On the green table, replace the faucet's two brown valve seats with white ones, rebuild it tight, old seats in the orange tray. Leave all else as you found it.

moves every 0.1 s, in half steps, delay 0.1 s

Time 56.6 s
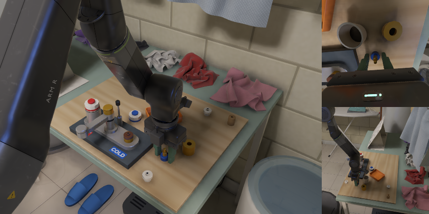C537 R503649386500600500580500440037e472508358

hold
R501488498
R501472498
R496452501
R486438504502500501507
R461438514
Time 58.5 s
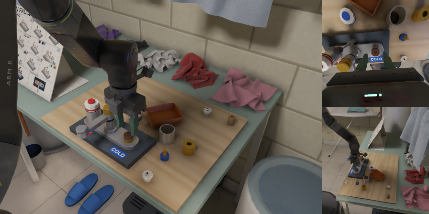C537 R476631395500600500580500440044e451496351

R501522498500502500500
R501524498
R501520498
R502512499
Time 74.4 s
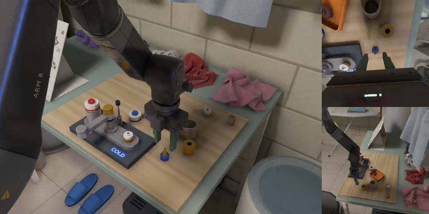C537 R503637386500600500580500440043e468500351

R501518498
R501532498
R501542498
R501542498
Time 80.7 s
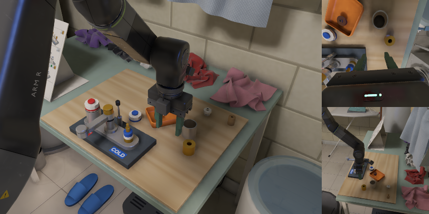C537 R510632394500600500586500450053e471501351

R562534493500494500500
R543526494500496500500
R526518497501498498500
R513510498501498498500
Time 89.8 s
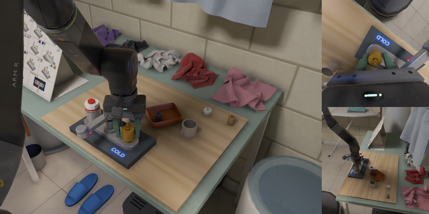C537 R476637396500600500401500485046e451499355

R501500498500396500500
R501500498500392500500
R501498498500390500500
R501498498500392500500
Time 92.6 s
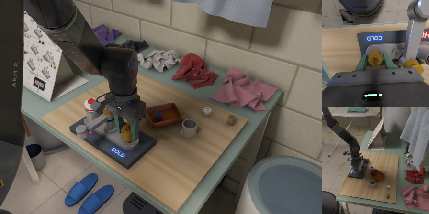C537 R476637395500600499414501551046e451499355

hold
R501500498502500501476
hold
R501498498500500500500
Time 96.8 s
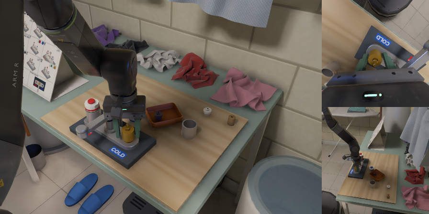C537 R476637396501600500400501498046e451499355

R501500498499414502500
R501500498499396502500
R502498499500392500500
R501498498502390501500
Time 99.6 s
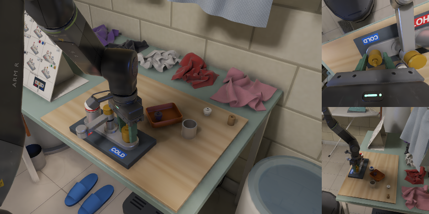C537 R476637395500600499423500564046e451499355

R500500500500478500500
hold
R501498498502500501476
hold
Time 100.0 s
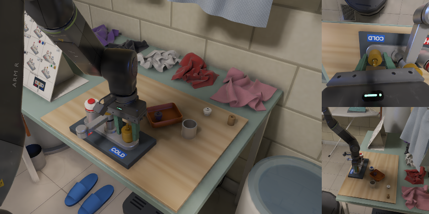C537 R476637396500600499413500549046e451499355

hold
R502500499
hold
hold
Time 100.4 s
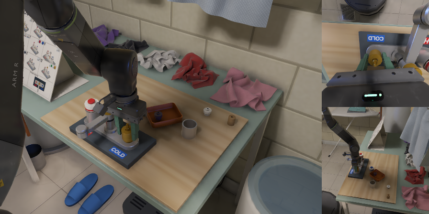C537 R476637395500600500413500549037e451499355

hold
hold
R500500500500546500500
R500500500500592500500
R500500500500608500500
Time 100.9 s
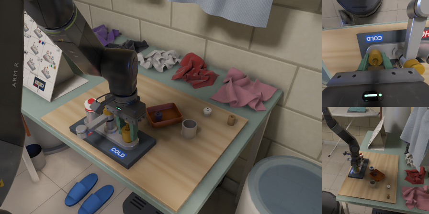C537 R476637395500600500442500581037e451499355

R501500498500610500500
R501500498500610500500
R501500498500608500500
R501500498500608500500
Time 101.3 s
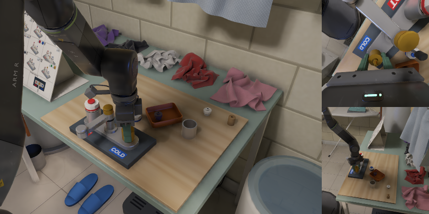C537 R476637395500600500510500600037e451499355

R501500498500610500500
R501500498500610500500
R501500498500608500500
R501500498500608500500
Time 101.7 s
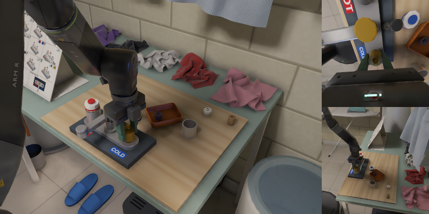C537 R476637396500600500580500560037e451499355

R501500498500610500500
R501500498500610500500
R501500498500610500500
R499500498500608500500
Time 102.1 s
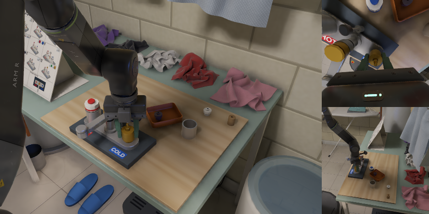C537 R476637396500600500598500482037e452499355

R499500498500608500500
R499500498500610500500
R499500498500610500500
R499500498500610500500
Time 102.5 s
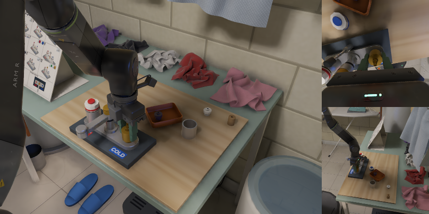C537 R476637396500600500545500411037e452499355

R499500498500608500500
R499500498500608500500
R499500498500610500500
R499500498500610500500
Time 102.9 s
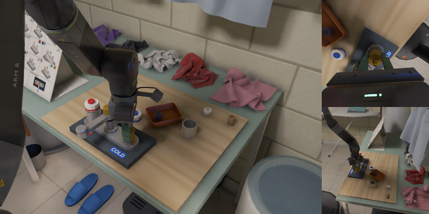C537 R476637395500600500475500403037e452499355

R498500499500608500500
R498500499500608500500
R498500499500610500500
R498500499500610500500
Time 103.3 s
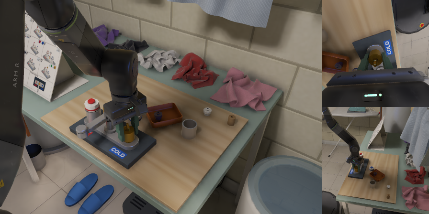C537 R476637395500600500412500453037e452499355

R500500500500602500510
R500500500500564500509
hold
hold
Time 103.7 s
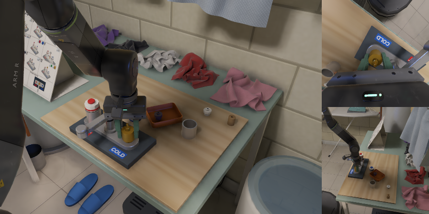C537 R476637396500600500400500500046e451499355

R501500498500492500500
R501500498500454500500
R501498498500414500500
R501498498500396500500
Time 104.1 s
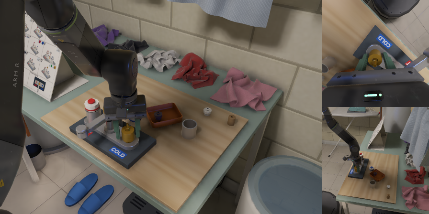C537 R476638396500600500406500467046e451499356

R501498498500392500500
R501500498500390500500
R502500499500390500500
R502500499500392500500
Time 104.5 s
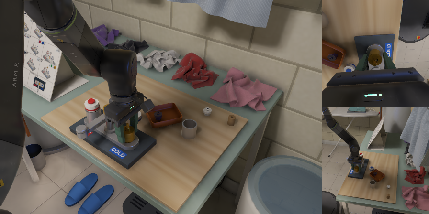C537 R476638395501600500460500408046e451499355

R501498498500392500500
R501498498500392500500
R501500498500390500500
R501500498499390502500
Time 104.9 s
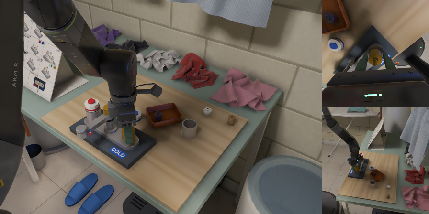C537 R476638395500600500549500413046e451499355

R501500498499392502500
R501498498500392500500
R500498500500392500500
R500500500500392500500
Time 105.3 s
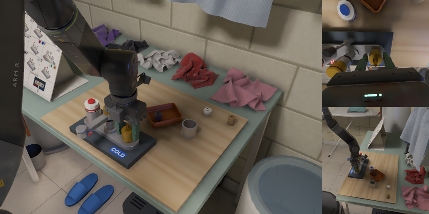C537 R476637396500600500594500467046e451499355

R502500499500392500500
R501500498500390500500
R501498498500390500500
R501498498500392500500
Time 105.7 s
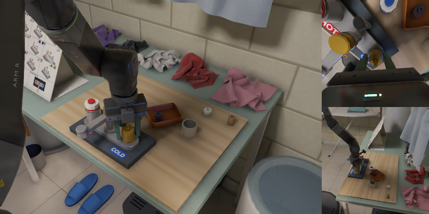C537 R476638396500600500588500547046e452499356

R501498498500392500500
R501500498500392500500
R501500498500392500500
R501500498500390500500
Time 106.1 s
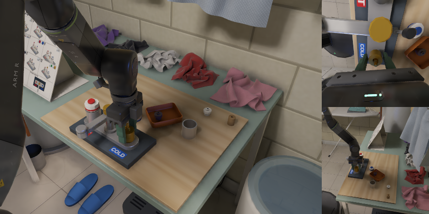C537 R476637396500600499526501596046e451499356

R501500498500390500500
R501500498500392500500
R502498499500392500500
R502498499499392502500
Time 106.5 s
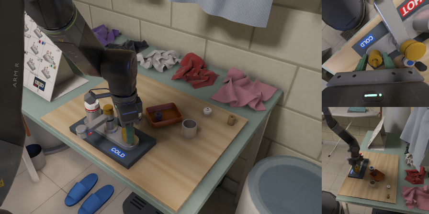C537 R476638396500600499447501585046e451499356

R501498498499398502500
R501500498502436501500
hold
R501500498500498500500
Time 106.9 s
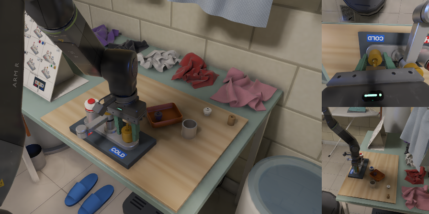C537 R476638395500600500413500550046e451499355

R501498498500500500476
hold
hold
hold
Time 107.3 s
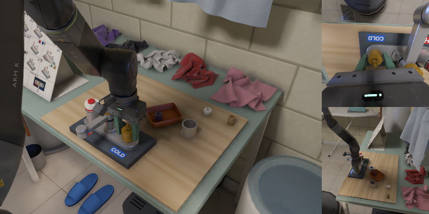C537 R476637395500600500413500550046e451499355

hold
R500500500
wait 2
R500500500500542500500
R500500500500584500500
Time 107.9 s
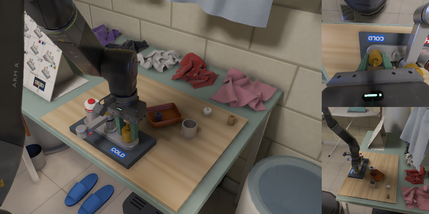C537 R476637395500600500415500553037e451499355

R500500500500598500500
R500500500500598500500
R501500498500600500500
R501500498500600500500
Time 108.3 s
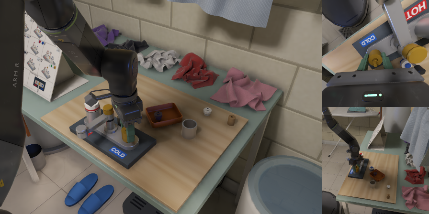C537 R476637395500600499472500596037e452499355

R501500498500598500500
R501500498500598500500
R501500498500600500500
R501500498500600500500
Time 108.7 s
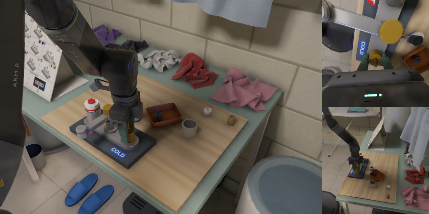C537 R476637396500600500545500589037e452499355

R501500498500598500500
R501500498500598500500
R501500498500598500500
R501500498500598500500
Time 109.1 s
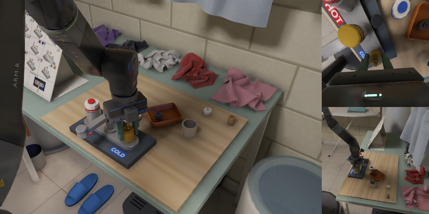C537 R476638396500600500594500535037e452499355

R501500498500600500500
R501500498500600500500
R499500498500598500500
R499500498500594500500
